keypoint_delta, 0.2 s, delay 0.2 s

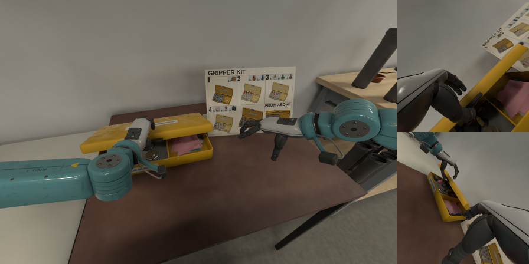R 184 344 328, -21 96 16, -77 -26 59, 96, tips 15 -12 123, 21 105 125, 4 106 125. L -156 338 364, -3 78 62, 4 62 -78, 46, tips 15 -16 125, 21 -77 125, 4 -77 125. Base. Head -14 41. Camera 497, 0 66 75, 100 0 0

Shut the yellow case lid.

R500500500t500500500i500501500m500500500 L501511492501494512502496502t500499499i499500500m500500500 B500500500 E499500
